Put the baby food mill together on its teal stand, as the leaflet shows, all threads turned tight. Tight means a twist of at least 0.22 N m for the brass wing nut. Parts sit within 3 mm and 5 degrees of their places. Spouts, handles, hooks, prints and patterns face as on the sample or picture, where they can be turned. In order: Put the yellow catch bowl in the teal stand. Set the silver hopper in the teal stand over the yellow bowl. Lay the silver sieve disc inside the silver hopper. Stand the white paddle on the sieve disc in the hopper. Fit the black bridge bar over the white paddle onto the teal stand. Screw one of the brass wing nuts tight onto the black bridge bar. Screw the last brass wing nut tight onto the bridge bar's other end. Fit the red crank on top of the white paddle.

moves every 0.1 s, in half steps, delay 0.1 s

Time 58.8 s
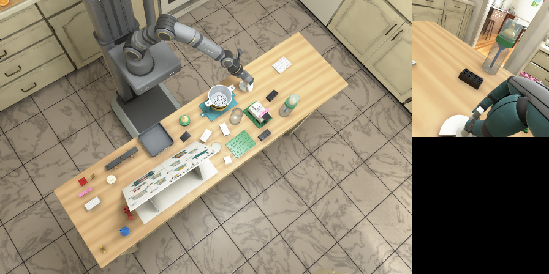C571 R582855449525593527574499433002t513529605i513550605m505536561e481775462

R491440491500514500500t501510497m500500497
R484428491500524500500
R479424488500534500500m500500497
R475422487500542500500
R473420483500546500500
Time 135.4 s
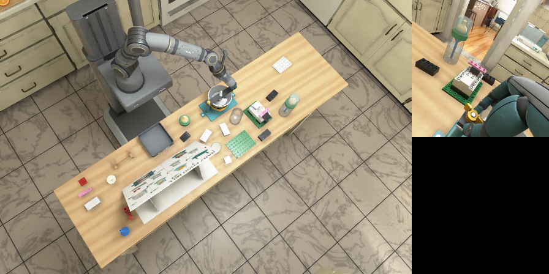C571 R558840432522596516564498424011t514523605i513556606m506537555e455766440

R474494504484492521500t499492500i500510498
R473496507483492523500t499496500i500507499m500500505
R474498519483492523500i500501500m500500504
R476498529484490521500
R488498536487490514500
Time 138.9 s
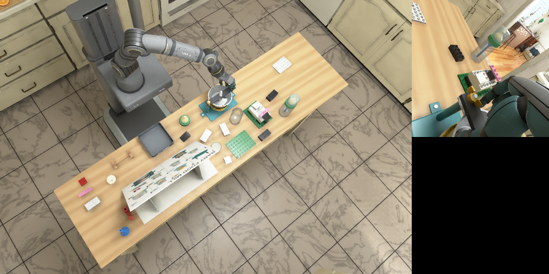C571 R551840432500600499591500459025t513515605i512570605m506537562e453766437

R501500536502492501500i501493500
R519500531502490501500i501492500
R533498524500490500500i502492500
R540500505500490500500i502495499
R540502490500490500500
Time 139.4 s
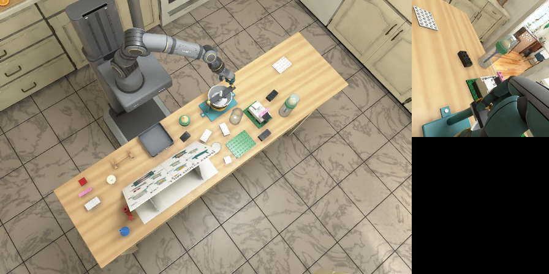C571 R553840438500600500594500465021t512515605i512560605m506537562e453766437

R531502470501492498500i501502500
R520502461501490498500i500505501
R503500455500492500500i500507501
R485500456500492500500i499508501
R470500464500492500500i499506501
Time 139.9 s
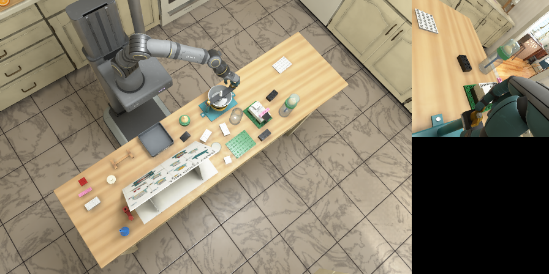C571 R557840433500600500596500471021t512515605i514561605m506537562e457768433

R460500477500492500500i498504501
R458500496500492500500
R461500513500492500500i499498500
R472500527500492500500i499495499
R487500534502492501500i500493499
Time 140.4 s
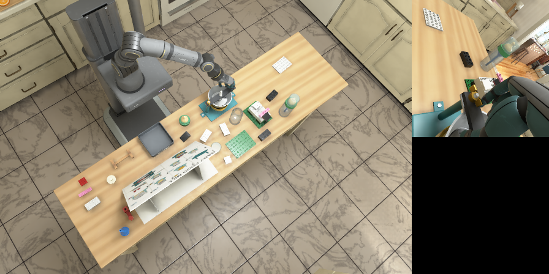C571 R550840431501600500597499477026t512515605i512570606m506537562e451766434

R505500533502492501500i501492499
R522500530502490501500i502493500
R535500520500490500500i502495500
R541500506500490500500i502498500e535522467
R539502487500490500500
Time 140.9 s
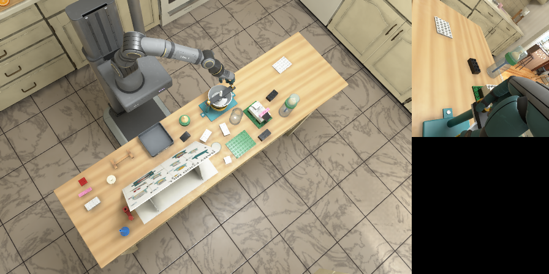C571 R553840436500600500599500483020t512515605i512559605m506537562e452766434

R533502471500490500500i501503501
R518502460500492500500i500505501
R503500455500492500500i499507501
R482500457500492500500
R468498464500492500500i498505500
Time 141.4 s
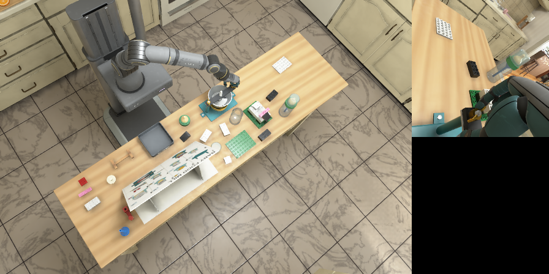C571 R557840431500600500599500490022t512515605i514562605m506537562e456770427

R461500480500492500500
R457500498500492500500
R465500515500492500500i499496500
R473498525500492500500i500494500
R486484522502490501500i500492500
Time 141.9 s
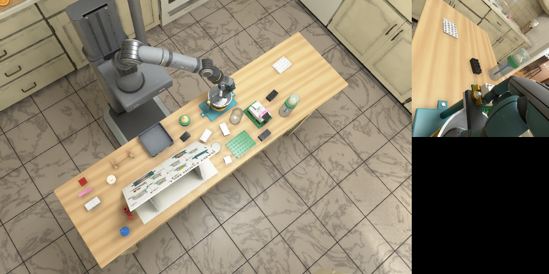C571 R550841430500600499600500496025t512515605i511570605m506537562e450768426

R498472514502486501500t500503500i501497500
R508472506500476500500t500505500i502494500
R517482501500468500500i501494500
R513492500500472500500t500504500i501494500
R509496500t500500499i501498500
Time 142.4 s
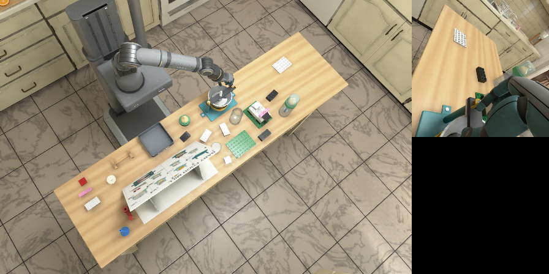C571 R550837432500600499600500510017t513519605i512560605m506537562e449768424

Rt500505499i501495499
Rt500507499i501493499m500500497
Ri501494499
Rt501505499i501496499
R503498497501492498500t500496501i500503501m499500502
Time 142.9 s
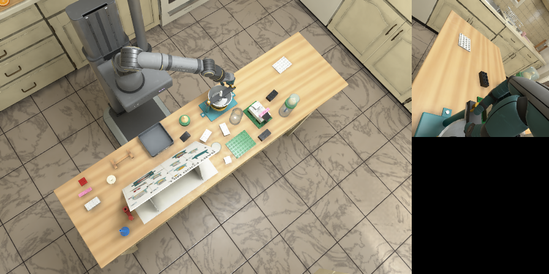C571 R551837432500600500599500515006t513526604i513553604m506537559e450770420

R512498499500476500500t500495501m499500502
R519498498500462500500i499504501m500500502
R523498497500454500500m500500502
R524500496500452500500
R523500497500452500500
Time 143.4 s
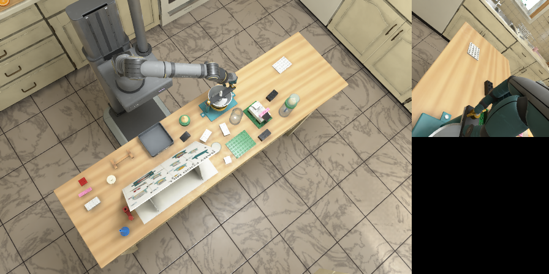C571 R554837432500600499594500535012t513522604i513557605m505536562e453775414

R523500497500454500500
R521498498500458500500
R519498498500464500500
R514500498502472501500
R508500497502480501500
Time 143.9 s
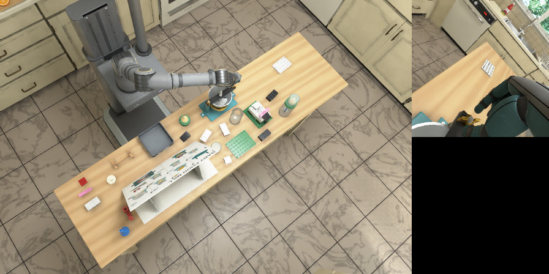C571 R559837432500600499579501562012t513522604i513557605m505536562e461786407

R503500499
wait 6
R498498499
hold
hold
R500500500501508498500
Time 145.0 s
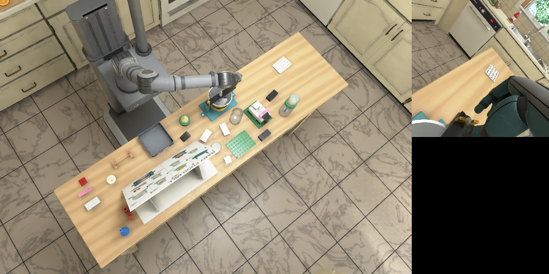C571 R560837432499600500574500567012t513522604i513557605m505536562e464789406

R500502500501514498500
R498504499499520497500
R497506501498520499500e488486503
R498512499498516499500
R500518500500514500500t500503500i500497500
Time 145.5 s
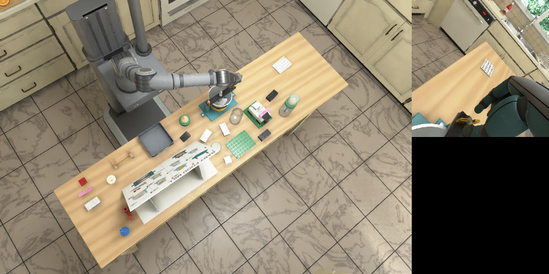C571 R560838432500600499581500559012t513522604i513557605m505536562e462787407

R499516497500526500500t500505499i500496499
R500508500500544500500t501514496i502487496m500500498
R497502501500570500500t500502500i500498500m500501500
R499500502500590500500t501506499i501495499m500500499
R499500502500602500500t501503500i500498500m500500498
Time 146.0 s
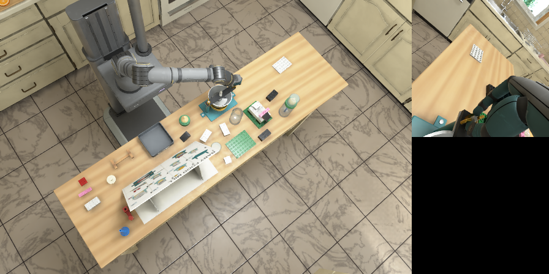C571 R560840432500600499595501532005t512527604i513552604m505537562e460781411

R500498500501606498500t502506499i501495499
R498498499501608498500t504507498i501494498m500500497
R498496499501610498500t505509498i500493498m500500497
R498496499499610497500t506507498i500494498e531500562
R501496498499610497500t506504499i499496499m500500497
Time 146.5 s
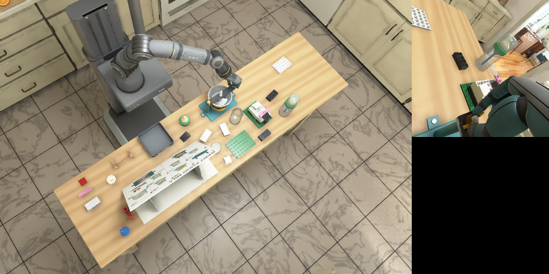C571 R560840432499600501591501458004t509528604i514551605m505537558e460769433

R499496497498608499500t504502500i500497500
R499498497498604499500t505501500i500498500m500500499
R497498497498596499500m500500501
R496498498498586499500m500500502
R496498498500572500500t508502501i499500500m500500503
